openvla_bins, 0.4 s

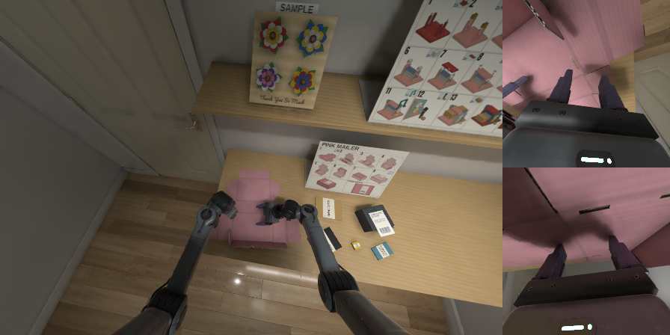R 43 258 905, -65 33 69, -3 89 -45, 80. L -112 231 861, 2 45 89, -78 -56 30, 50. Base. Head 0 63. Camera 945, 0 -45 -89

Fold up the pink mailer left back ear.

128 128 128 128 128 128 217 118 116 146 124 104 73 135 128 128 128 128 128
